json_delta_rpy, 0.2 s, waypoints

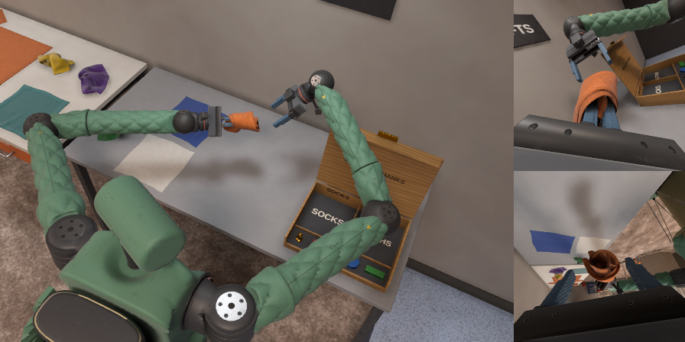R 829 -49 1156, -33 63 -71, -89 -46 0, 90. L 770 62 1122, 46 -89 -1, -64 -33 -70, 7. Base. Camera -274 -430 2258, 59 23 -78, 41 -91 4

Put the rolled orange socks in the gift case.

{"right": {"position": {"x": -2.5, "y": 4.3, "z": 3.7}, "rotation": {"roll": -2.4, "pitch": -1.0, "yaw": 0.0}, "grip": 0.85}, "left": {"position": {"x": 0.1, "y": -0.4, "z": 0.0}, "rotation": {"roll": 0.0, "pitch": -0.1, "yaw": 0.0}, "grip": 0.05}, "base": {"forward": 0.0, "left": -0.1, "turn_left": 0.0}}
